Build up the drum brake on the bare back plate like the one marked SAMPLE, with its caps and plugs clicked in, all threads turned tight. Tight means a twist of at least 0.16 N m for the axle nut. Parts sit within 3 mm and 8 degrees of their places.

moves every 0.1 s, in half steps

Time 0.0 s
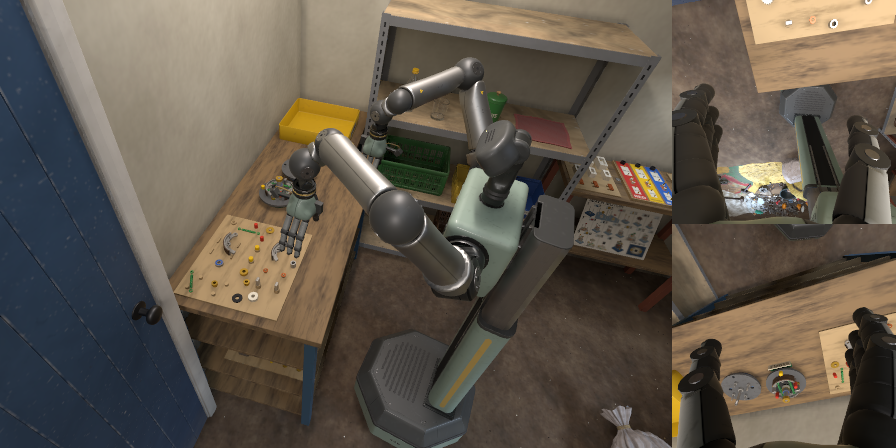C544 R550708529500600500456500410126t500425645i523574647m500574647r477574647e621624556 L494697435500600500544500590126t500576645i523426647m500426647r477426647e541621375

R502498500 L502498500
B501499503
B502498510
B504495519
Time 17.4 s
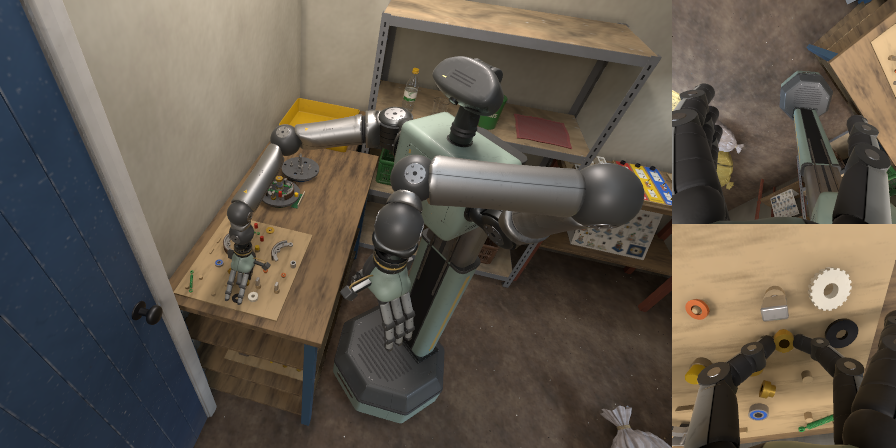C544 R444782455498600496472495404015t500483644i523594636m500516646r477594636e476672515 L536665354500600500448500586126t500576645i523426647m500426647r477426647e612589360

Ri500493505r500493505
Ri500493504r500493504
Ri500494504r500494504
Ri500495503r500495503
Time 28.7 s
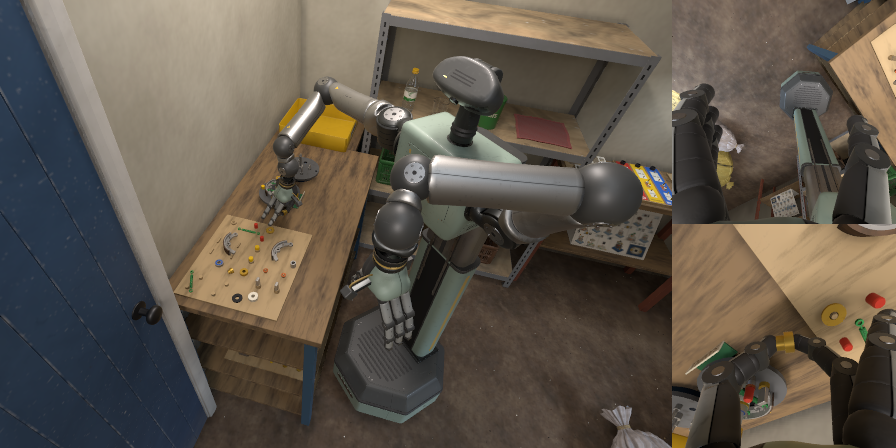C544 R473767532493599507431501428010t500486645i523590639m500513646r477590639e507660584 L536665355500600499448500586126t500576645i523426647m500426647r477426647e612589360

R559510450495450492500t500506498i500501499m500491496r500501499
R555518452495452492500t500505498i500499501m500493497r500499501
R547526458496456494500m500494498
R538530467498464496500t500503499m500497499
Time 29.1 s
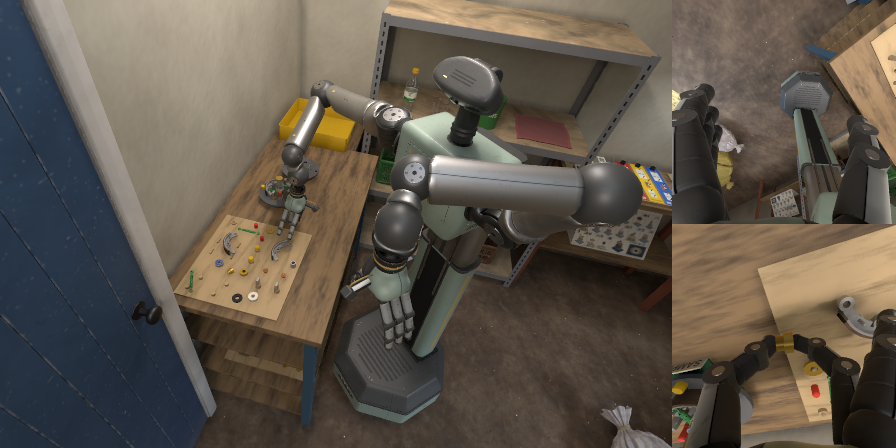C544 R483770522497600503457501409009t500486645i523591639m500513646r477591639e504663581 L536665355500600500448500586126t500576645i523426647m500426647r477426647e612589360

R530530476498472496500i500502498r500502498
R521524482498482496500i500504497m500496499r500504497e480506479
R513520491500490498500i500503497r500503497
R506510496500494500500i500500499r500500499
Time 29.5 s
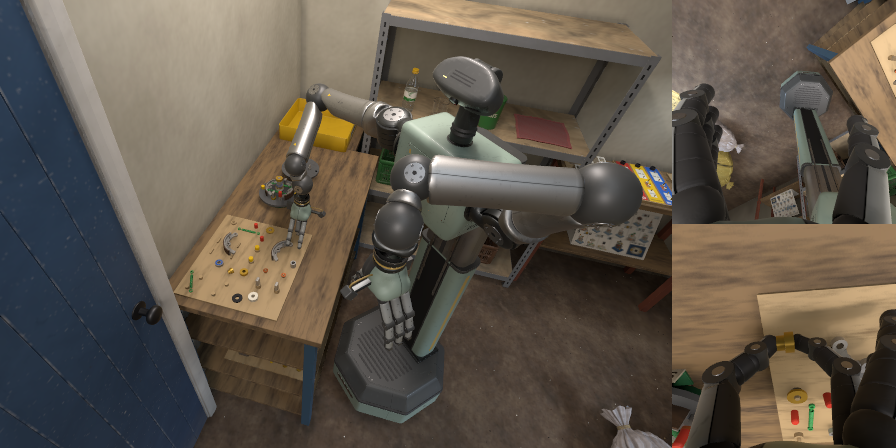C544 R489777517499600502476501403010t500486645i523593637m500514647r477593637e500665578 L536665355500600500448500586126t500576645i523426647m500426647r477426647e612589361

R506504498
R504500500i500498502r500498502
hold
R502498500
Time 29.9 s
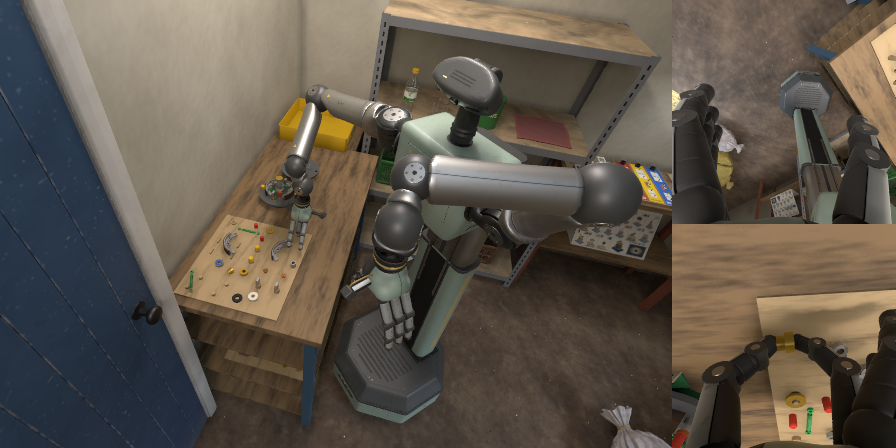C544 R489778517499600502477501403010t500486645i523592638m500514647r477592638e500665577 L536665355500600499448500586126t500576645i523426647m500426647r477426647e612589361

Ri500499500m500495498r500499500
Ri500502498r500502498
hold
R502500500i500500499r500500499
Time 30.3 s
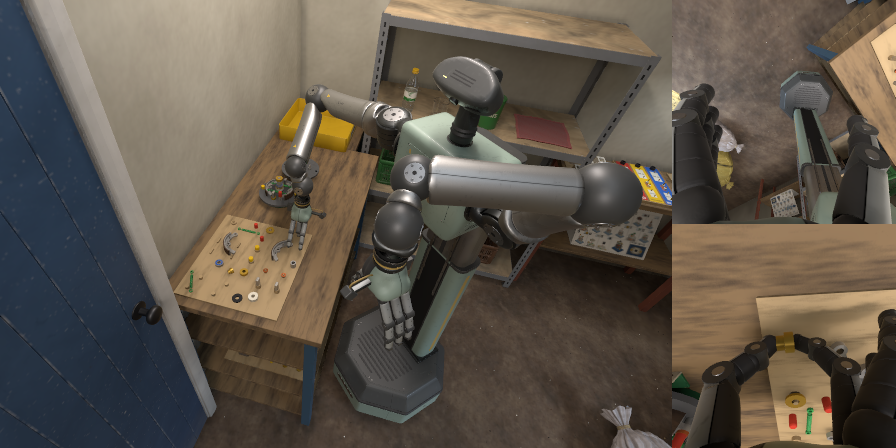C544 R489778517500600502477501403010t500486645i523592637m500514646r477592637e500665577 L536665355500600500448500586126t500576645i523426647m500426647r477426647e612589361

R502506500
R502512500
R500514500
R500514500
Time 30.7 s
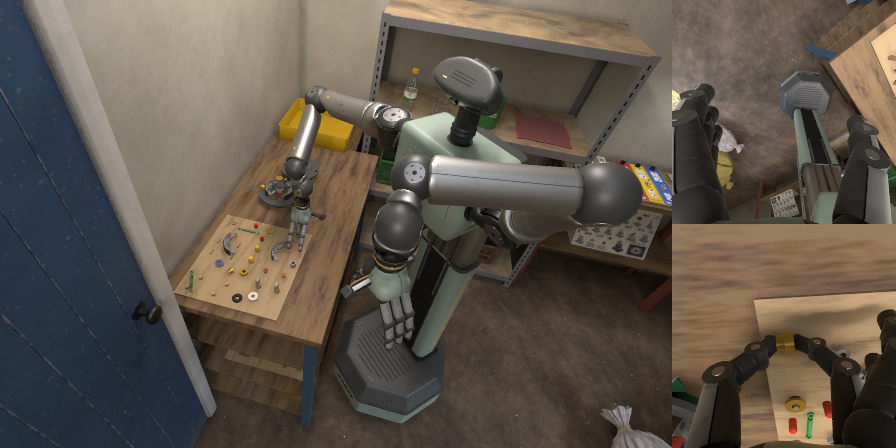C544 R489781517499600502477501403010t500486645i523591637m500514646r477591637e499666576 L536665355500600500448500586126t500576645i523426647m500426647r477426647e612589361

R502510500
R504506500
R502504500
R502502500t500502499m500497499
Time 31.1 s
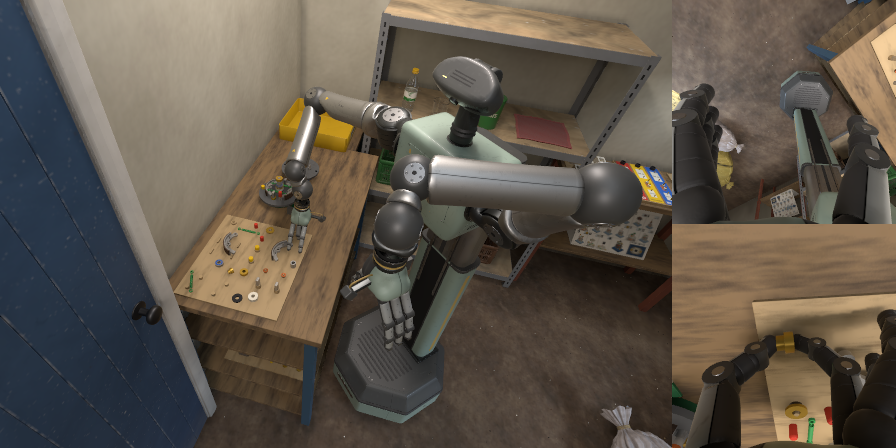C544 R489783517500600502477501403010t500486645i523591637m500514646r477591637e499667576 L536665355500600500448500586126t500576645i523426647m500426647r477426647e612589361

Rt500501500m500499500
Rt500499500m500501500
hold
Rt500499500m500501500
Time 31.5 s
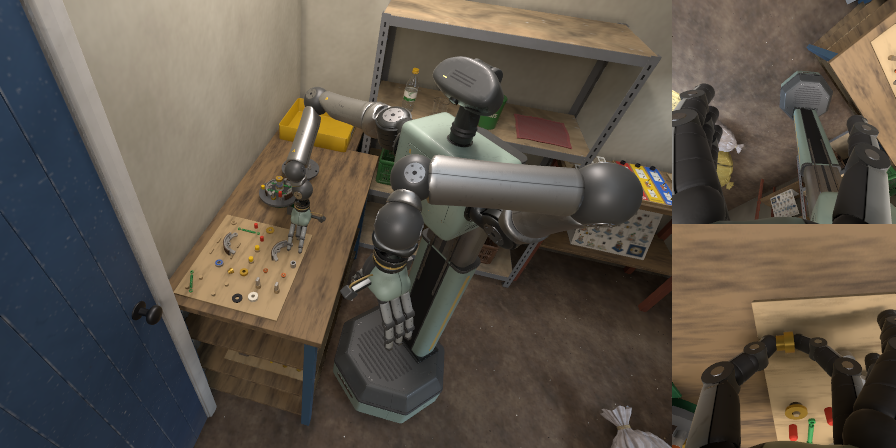C544 R489783517500600502477501403012t500485645i523591637m500515647r477591637e499667576 L536665355500600500448500586126t500576645i523426647m500426647r477426647e612589361

Rt500498500m500501500
Rt500497500m500503500
Rt500494500i500504498m500505500r500504498
Ri500508495r500508495
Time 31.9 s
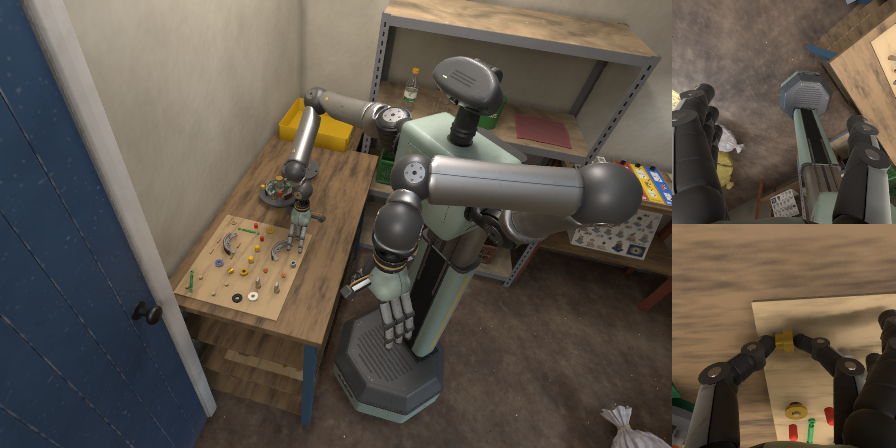C544 R489783517500600502477501403019t500481645i523593636m500518647r477593636e499667576 L536665355500600500448500586126t500576645i523426647m500426647r477426647e612589361

Ri500509494r500509494
Ri500507495r500507495
Ri500505496m500501500r500505496
Rt500499500
hold
Ri500501499r500501499
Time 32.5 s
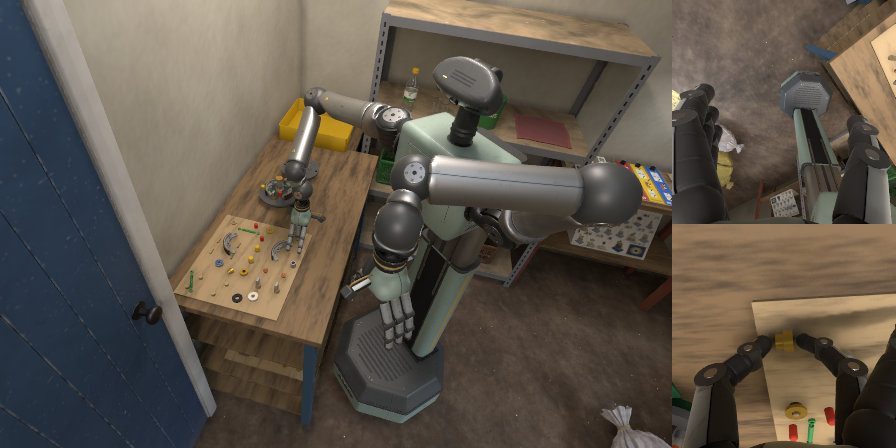C544 R489783517500600502477501403025t500478645i523602629m500520647r477602629e499667576 L536665355500600500448500586126t500576645i523426647m500426647r477426647e612589361

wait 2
R502492500
R502486500t500499500m500501500
R502472500t500496500m500503500
R504462500
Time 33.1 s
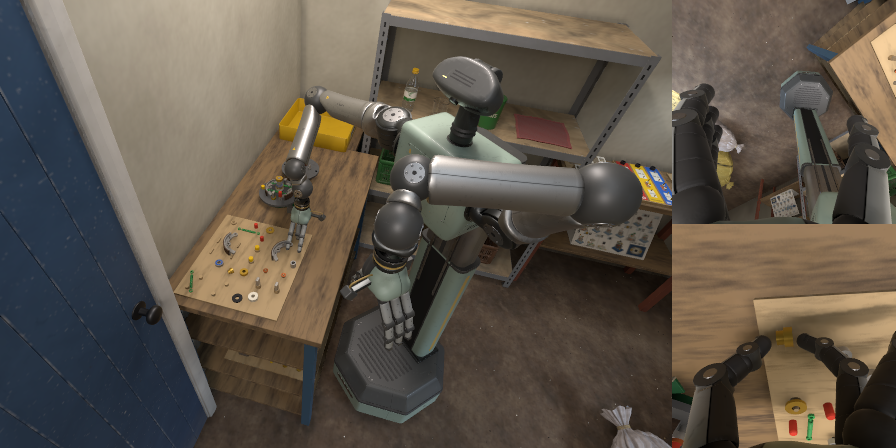C544 R489781517500600502477501403025t500478645i523603629m500521647r477603629e499666577 L536665355500600500448500586126t500576645i523426647m500426647r477426647e612589361

R502460500500494496500t500497500
R502464500497486492500
R500474500497472486500m500501500
R500486498499456480500
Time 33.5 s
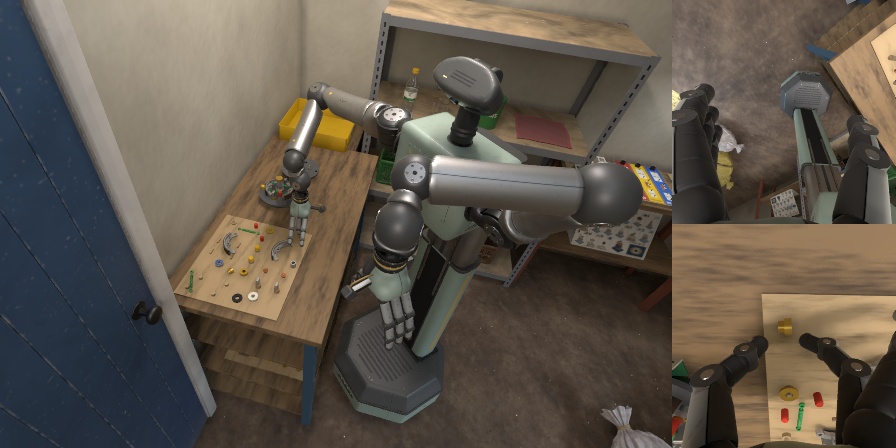C544 R489773517506600500489501401031t500475645i523603629m500523647r477603629e501663579 L536665355500600500448500586126t500576645i523426647m500426647r477426647e612589361

R498496496500442472500
R498500494502430466500
R499500492507424463500e432506413
R501500490514422465500e419494382
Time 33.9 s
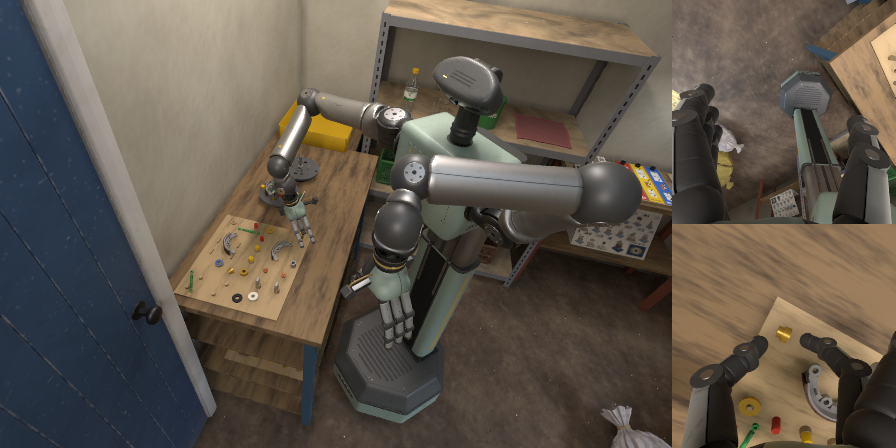C544 R489773516528595511539499408032t500474645i523603629m500524647r477603629e491665566 L536665355500600499448501586126t500576645i523426647m500426647r477426647e612589361

R501498488520422466500e419476353
R503500490524422468500e425468325
R502502494528424474500e447474315
R504504494529428480500
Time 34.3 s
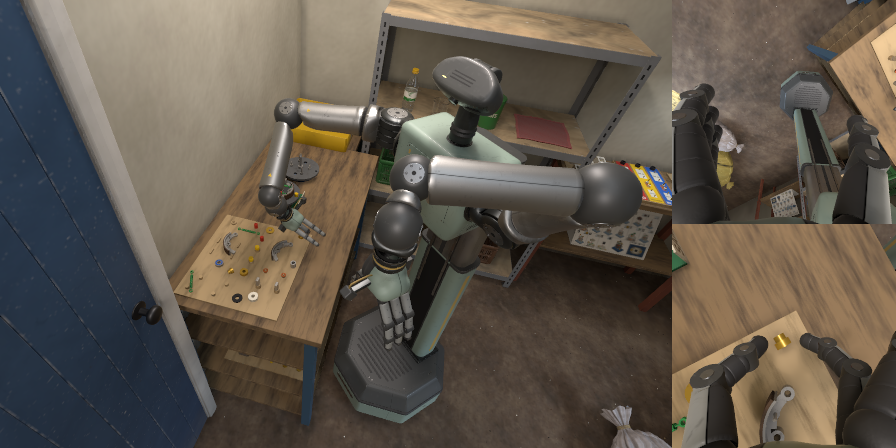C544 R489773515534583545583496444032t500474645i523603629m500524647r477603629e476660531 L536665354500600499448501586126t500576645i523426647m500426647r477426647e612589360

R506510496525438486500e489510350
R506514498521454490500e501516374
R504512498514470495500e506518419
R504510500506484498500
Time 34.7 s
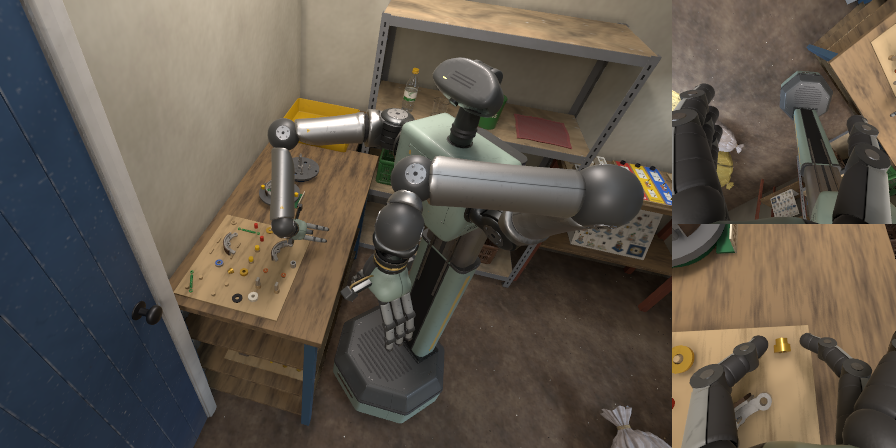C544 R489775514519571568597495478032t500474645i523603629m500524647r477603629e476662506 L536665354500600500448500586126t500576645i523426647m500426647r477426647e612589361

R502506504504492500500
hold
R502500500
R502500500
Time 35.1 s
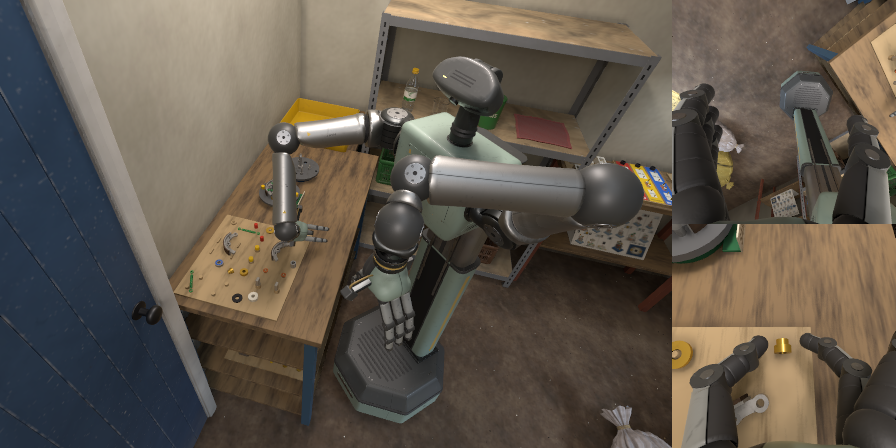C544 R489776514517570570598495481032t500474645i523603629m500524647r477603629e476664504 L536665354500600500448500586126t500576645i523426647m500426647r477426647e612589360

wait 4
R500500504
hold
hold
hold
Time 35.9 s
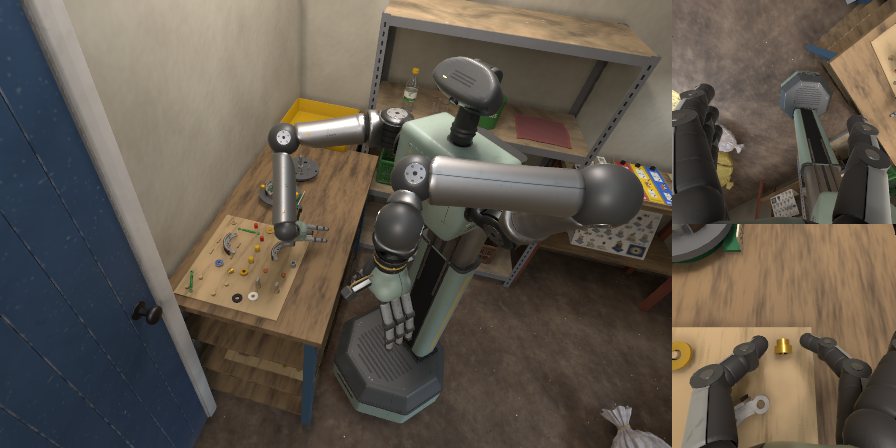C544 R489776514517570569598495481032t500474645i523603629m500524647r477603629e476664504 L536665354500600500448500586126t500576645i523426647m500426647r477426647e612589360

R502506498
R500512498498500502500
R500518498
R500522500
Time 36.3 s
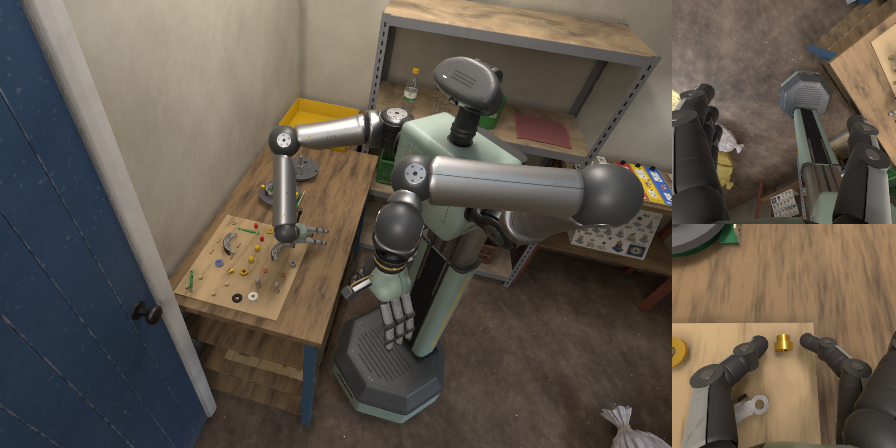C544 R489780514516570569598496481032t500474645i523603629m500524647r477603629e476666503 L536665354500600500448500586126t500576645i523426647m500426647r477426647e612589360

R502522500
R502518500
R500512502
R500506502500502500500
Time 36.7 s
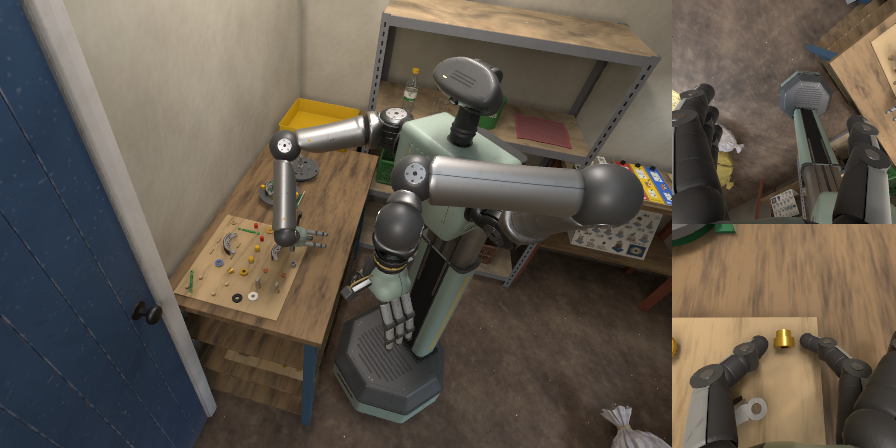C544 R489783514517570569598496481032t500475645i523603629m500524647r477603629e477669502 L536665354500600500448500586126t500576645i523426647m500426647r477426647e612589360

R502504502
hold
hold
Rt500502500m500498500
Rt500505500m500495500
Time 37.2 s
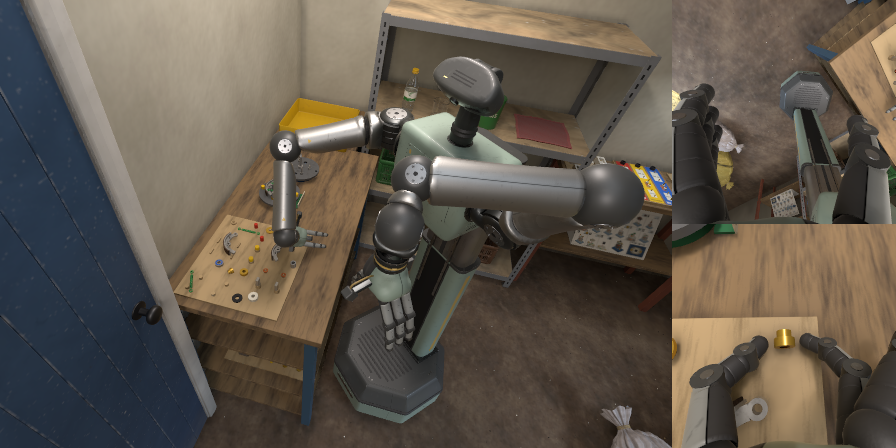C544 R488783514517570569598496480031t500475645i523603629m500523647r477603629e477669502 L536665354500600500448500586126t500576645i523426647m500426647r477426647e612589360

hold
Rt500505500m500494500
Rt500506500m500494500
hold
